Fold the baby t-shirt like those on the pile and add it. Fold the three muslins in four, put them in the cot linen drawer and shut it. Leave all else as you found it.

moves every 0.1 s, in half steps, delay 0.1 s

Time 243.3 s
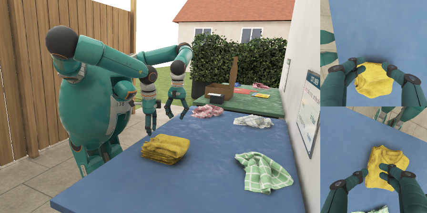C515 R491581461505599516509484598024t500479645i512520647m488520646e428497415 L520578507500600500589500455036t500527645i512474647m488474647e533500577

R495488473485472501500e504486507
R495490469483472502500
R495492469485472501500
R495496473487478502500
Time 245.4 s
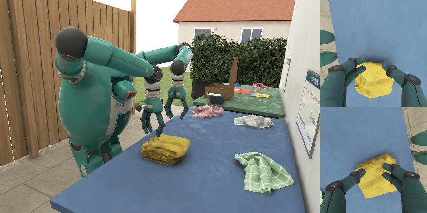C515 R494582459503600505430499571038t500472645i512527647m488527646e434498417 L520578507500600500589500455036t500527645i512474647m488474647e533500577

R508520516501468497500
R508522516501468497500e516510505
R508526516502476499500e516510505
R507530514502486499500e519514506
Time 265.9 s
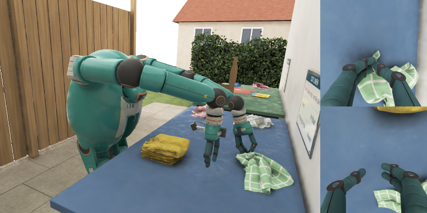C515 R548598433500600500545500589035t500473645i512525647m488526647e476519425 L603611476528593478569464438000t500505647i512496648m488493648e538537543

Lt500473483i500519489m500522488
Lt500475484i500518490m500522489
L500502500t500477485
hold
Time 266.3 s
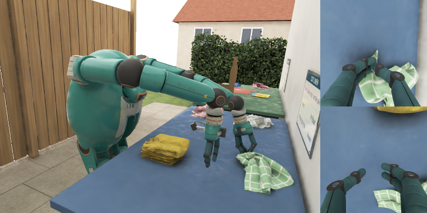C515 R548598433500600500545500589035t500473645i512525647m488526647e476519425 L603611476528593478570464438000t500500645i512498646m488494647e538537543

L500502500
L500502500
hold
L500502500
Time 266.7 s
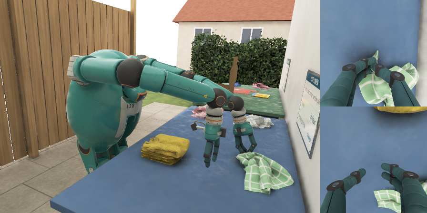C515 R548598433500600500545500589035t500473645i512525647m488526647e476519425 L603611476528593478570464438000t500500645i512498646m488494647e538537543

L500502500
L500502500
L500502500
hold
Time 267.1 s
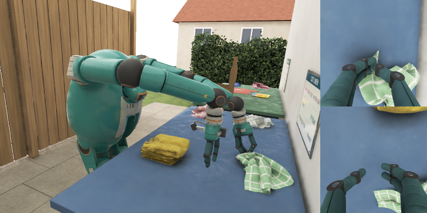C515 R548598433500600500545500589035t500473645i512525647m488526647e476519425 L603612476528593478570464438000t500500645i512498646m488494647e538538542

hold
hold
L494492505502500504500
L485484514503498505500
L475472526505496509500
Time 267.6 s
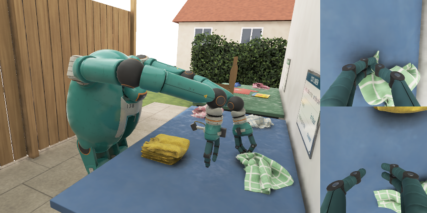C515 R548598433500600500545500589035t500473645i512525647m488526647e476519425 L602611476527594479570465437000t500500645i512498646m488494647e538537543

L466468535506494512500
L465468538506494512500
L465472541508494512500
L465474541507492510500
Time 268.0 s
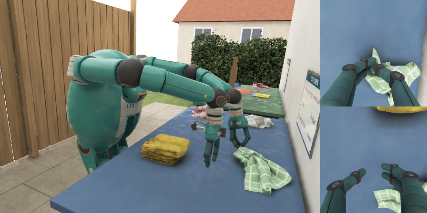C515 R548598433500600500545500589035t500473645i512525647m488526647e476519425 L595605483521596483574473439000t500500645i512498646m488495647e545528554

L465476541505492511500
L466478542505492511500
L466478542505492509500e510466542
L465480545505492509500
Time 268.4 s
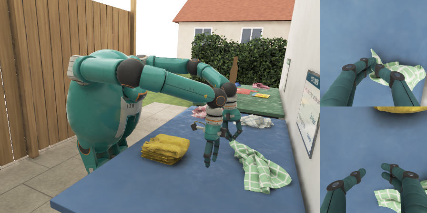C515 R548598433500600500545500589035t500473645i512525647m488526647e476519425 L586598494514598489580482443000t500500645i512498646m488495647e549519567

L465482545505492509500
L466482547505492509500
L465484550506492508500
L465486550507492510500
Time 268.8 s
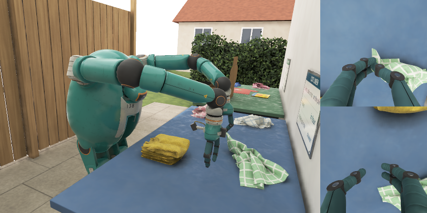C515 R548598433500600500545500589035t500473645i512525647m488526647e476519425 L578594504509599493584489447000t500500645i512498646m488495647e551513577

L465486550505492511500
L466488551505492509500
L468492552505492509500
L474496542504492507500
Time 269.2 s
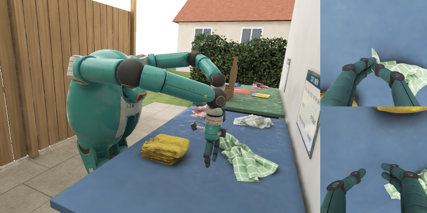C515 R548598433500600500545500589035t500473645i512525647m488526647e476519425 L571591515503600498588496452000t500500645i512498646m488495647e551510587

L482498530505494504500
L490500516
L496500506501500502500
hold
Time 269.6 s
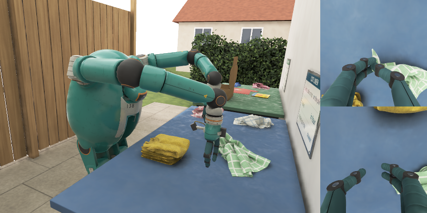C515 R548598433500600500545500589035t500473645i512525647m488526647e476519425 L567590521500600500589500455000t500500645i512498646m488495647e551509590

hold
hold
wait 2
B500501500
B499505500
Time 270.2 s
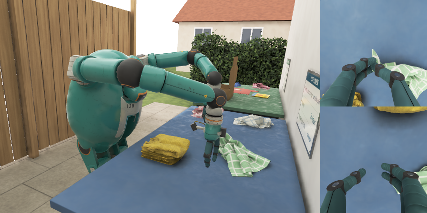C515 R548598433500600500545500589035t500473645i512525647m488526647e476519425 L567591521500600500589500455000t500500645i512498646m488495647e551509590

B499509500
B499514500
B499519500
B498523500
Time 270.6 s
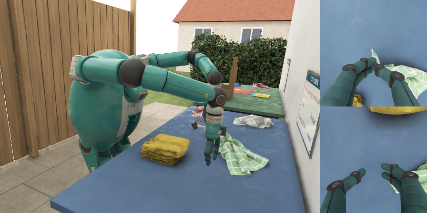C515 R550598438500600500545500589035t500473645i512525647m488526647e478519431 L569590526500600500589500455000t500500645i512498646m488495647e553509595

B498526500
B498529500
B498532500
B497534500
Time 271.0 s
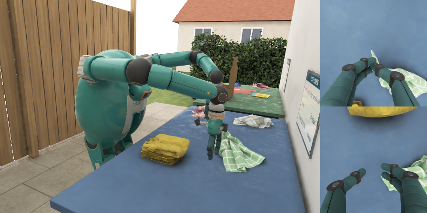C515 R555598450500600500545500589035t500473645i512525647m488526647e483519442 L574590538500600500589500455000t500500645i512498646m488495647e558509607

B497535500
B497536500
B497537500
B497537499
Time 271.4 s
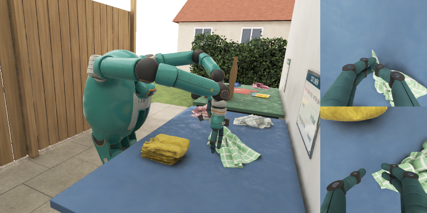C515 R560598463500600500545500589035t500473645i512525647m488526647e488519453 L579590551500600500589500455000t500500645i512498646m488495647e562509618

B497536499
B498534500
B498532500
B498530500
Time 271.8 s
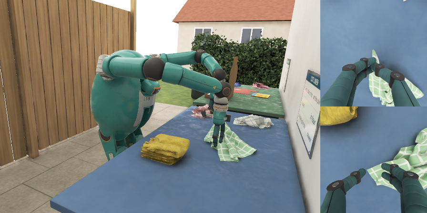C515 R566598477500600500545500589035t500473645i512525647m488526647e494519468 L586590565500600500589500455000t500500645i512498646m488495647e568509633

B498528500
B498524500
B498520500
B498516500
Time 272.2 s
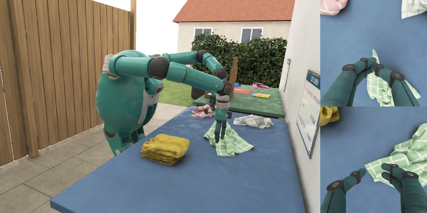C515 R571598489500600500545500589035t500473645i512525647m488526647e499519481 L591591577500600500589500455000t500500645i512498646m488495647e574509646

B499512500
B500507500
hold
hold
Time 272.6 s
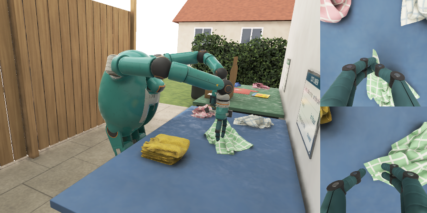C515 R572598492500600500545500589035t500473645i512525647m488526647e501519485 L592591580500600500589500455000t500500645i512498646m488495647e576509649

hold
hold
hold
hold
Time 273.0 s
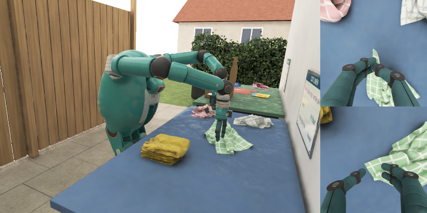C515 R572598492500600500545500589035t500473645i512525647m488526647e501519484 L592590580500600500589500455000t500500645i512498646m488495647e575509649

hold
Ri500499500m500498500
R497500504500492500500t500505500i500495500m500494500
R495500507497484499500
R489500510497476499500t500505500i500495500m500494500
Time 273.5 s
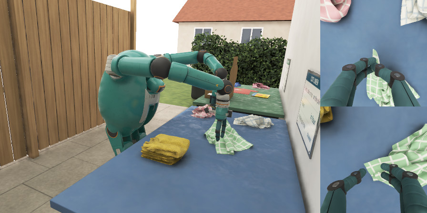C515 R572598492500600500541500591030t500476645i512523647m488523647e500519484 L592591580500600500589500455000t500500645i512498646m488495647e575509649

R489500513497470499500t500501500i500499500m500498500
R489502514495466498500t500506498i500494498m500494498
R489502514495464498500t500502500i500498500m500499500
R489500514495466498500t500505499i500496499m500495499
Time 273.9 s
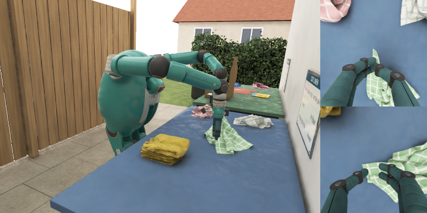C515 R569598496502600496516503599019t500481644i512518646m488517646e498518482 L592591580500600500589500455000t500500645i512498646m488495647e575509649

R489502514497466499500t500509497i500493498m500492498
R490502516497466499500t500499500i500501500m500501500e496490497
R492504515495466498500t500497502
R495502516495466498500
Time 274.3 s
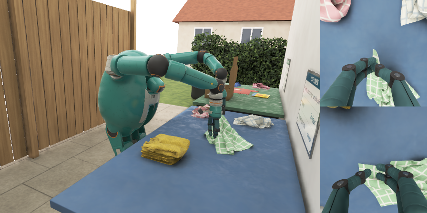C515 R567599499504600495493506600013t500485644i512515645m488514646e497517481 L592591580500600500589500455000t500500645i512498646m488495647e575509649

R492504515496466500500i500502501
R494504514497466499500t500499500
R496504513497466499500
R496504513495466498500
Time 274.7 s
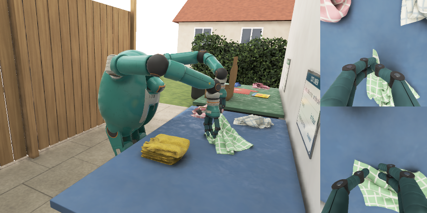C515 R566599502506600493467509594020t500481646i512518646m488518646e497516481 L592591580500600500589500455000t500500645i512498646m488495647e575509649

R497504513495466498500
R498506514497466499500
R498506514497466499500e501496502
R498506514495466498500
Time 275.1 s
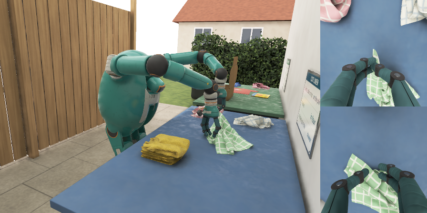C515 R566601505509599492444512582020t500481645i512518647m488518646e496516480 L592591580500600500589500455000t500500645i512498646m488495647e575509649

R500506513495466498500
R500508513496466500500
R503508514497466499500
R505508513496464497500
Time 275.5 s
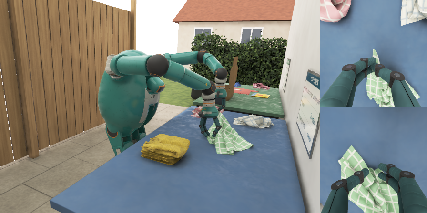C515 R566602508513599492423515562020t500481645i512518647m488518646e497516481 L592591580500600500589500455000t500500645i512498646m488495647e575509649

R504508512496466497500
R504510512497476499500
R506516512498486501500
R508526512
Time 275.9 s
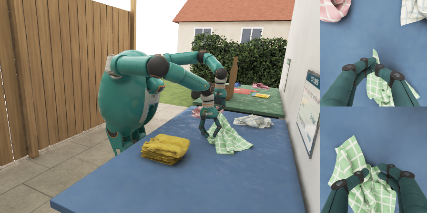C515 R567604511515599492413517546020t500481645i512518647m488518646e497518481 L592590580500600500589500455000t500500645i512498646m488495647e575509649

R507534514
R505530511e513512511
R504520507499500498500
R502510504
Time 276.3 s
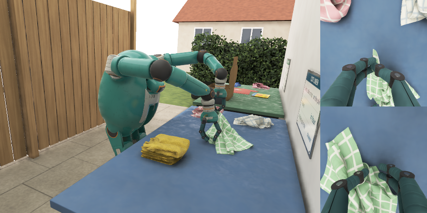C515 R568611513515599492412517545020t500481645i512518647m488518646e500521484 L592591580500600500589500455000t500500645i512498646m488495647e575509649

hold
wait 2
R503500501t500505500i500495500m500496500
hold
R502502499t500505500i500495500m500496500
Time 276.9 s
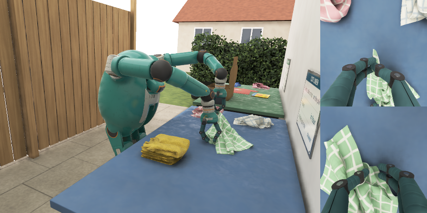C515 R568611514516598492412517545016t500483645i512516647m488516646e500522484 L592590580500600500589500455000t500500645i512498646m488495647e575509649

R504502498t500505500i500495500m500496500
Rt500505500i500495500m500496500
R503500501t500505500i500495500m500496500
Rt500505500i500495500m500496500
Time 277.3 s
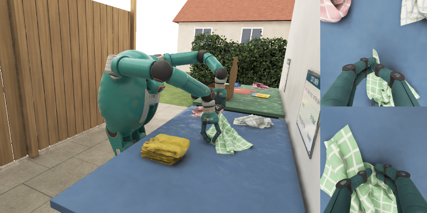C515 R569611513516598492412517545005t500489645i512511647m488512646e501522485 L592591580500600500589500455000t500500645i512498646m488495647e575509649

R502502499t500505500i500495500m500496500
R504502498t500505500i500495500m500496500
Rt500505500i500495500m500495500
R502500499t500505500i500494500m500495500
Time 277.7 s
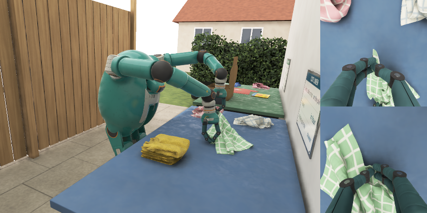C515 R570612513516598492412517545000t500494646i512506647m488507647e501522485 L592591580500600500589500455000t500500645i512498646m488495647e575509649

Rm500495500
Rt500502499m500494500
Rt500509496i500492496m500494497
Rt500519490i500485492m500487493
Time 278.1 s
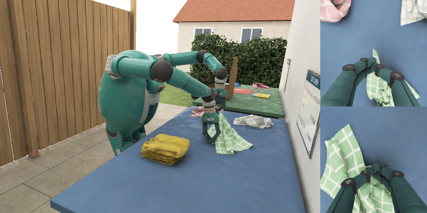C515 R570612513516598492412517545000t500494647i512504648m488505648e501522485 L592591580500600500589500455000t500500645i512498646m488495647e575509649

R496492500501500502500t500527484i500479488m500482489 L500498500
R490482498502500504500t500525484i500480488m500483490 L499494498
R484468495503500505500t500523485i500480489m500484491 L499490498
R477458494504500507500 L497488499
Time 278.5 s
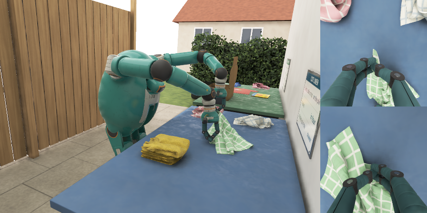C515 R568609513514599493412515545000t500501644i512501646m488501645e500521484 L592590580500600500589500455000t500500645i512498646m488495647e575509649

R474452493505500509500t500521486 L496486497
R473452496505500509500 L498486496
R475452495505500509500t500496501i500502500m500503501 L498486496
R475452495505500509500t500494501i500503500e481468489 L498486496
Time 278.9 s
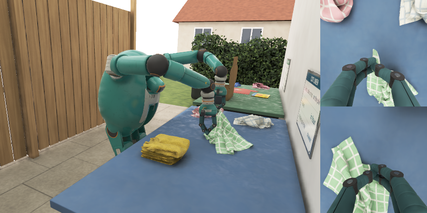C515 R562599512508600496411509545000t500500644i512501646m488501645e496516481 L591587579500600500589500455000t500500645i512498646m488495647e575508649

R474452493505500509500m500503501e481468489 L496486497
R474452493505500509500t500498500m500501501e481472489 L496486497
R477462494504500507500t500505498i500496498m500496499 L497490499
R485470497503500505500t500502499i500498499m500499500 L499490498
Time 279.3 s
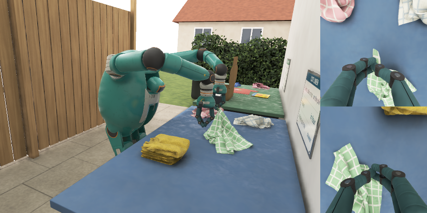C515 R556587510502600499411502546000t500497645i512503646m488502646e491508478 L590584579500600500589500455000t500500645i512498646m488495647e575506649

R492484497t500499500i500501500m500502500
Rt500498500
hold
Rt500499500i500499500
Rt500500499m500501501
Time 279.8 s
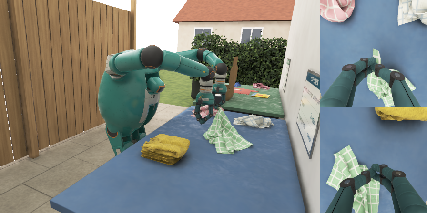C515 R555585510500600500411500546000t500496644i512503646m488503645e490507477 L590583579500600500589500455000t500500645i512498646m488495647e575506649

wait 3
Ri500501500
Rt500499500
hold
R501502502500502500500i500501500m500503501
R507504505500508500500t500492501i500508501m500510502
R514506511500516500500t500482502i500516502m500518502
R519510515500526500500t500479501i500517501m500521501
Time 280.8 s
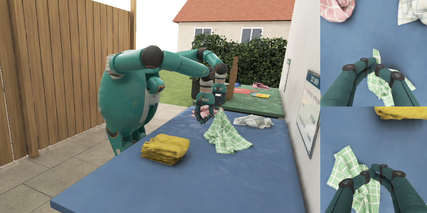C515 R556586510500600500412500548000t500494644i512504646m488504646e491508478 L590583579500600500589500455000t500500645i512498646m488495647e575506649

R523514518500534500500t500484500i500517500m500517500
R523518519500536500500m500510500
R523518518500536500500t500497500i500506500m500504500
R522520516500534500500e522506520
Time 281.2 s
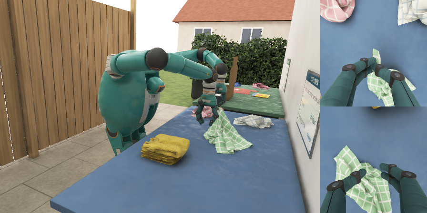C515 R561589514500600500426500567033t500474645i512523647m488525647e496510482 L590583579500600500589500455000t500500645i512498646m488495647e575506649

R519522515500534500500
R517522516500536500500t500501501
R516522514502536499500m500499500
R514524511502534499500
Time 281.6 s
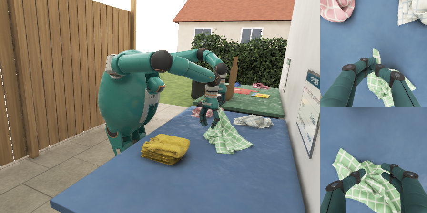C515 R565593518499600500446500584035t500473645i512525647m488526647e501512486 L590583579500600500589500455000t500500645i512498646m488495647e575506649

R514526509500534500500t500501500i500499500
R511526508500534500500
R508526507499534498500e511508512
R506528504499536498500e510508511
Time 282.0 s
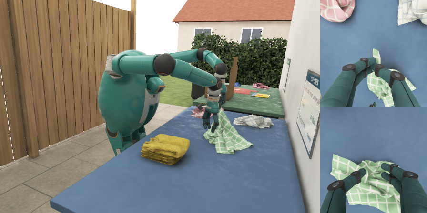C515 R568599520500600501470499595034t500474646i512525647m488525647e504516489 L590583579500600500589500455000t500500645i512498646m488495647e575506649

R506528504500534500500e509512509
R501532502500526500500 L500500500
R500530500500518500500
R502530499500510500500
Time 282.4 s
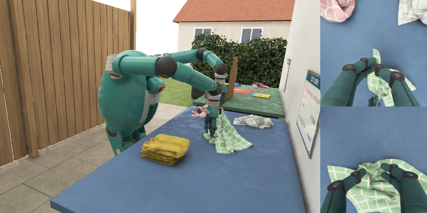C515 R569606520500600500496500600033t500474646i512524647m488525647e506519491 L591583579500600500589500455000t500500645i512498646m488495647e575506649

R501534502
R500528500
R500518500
R500510500
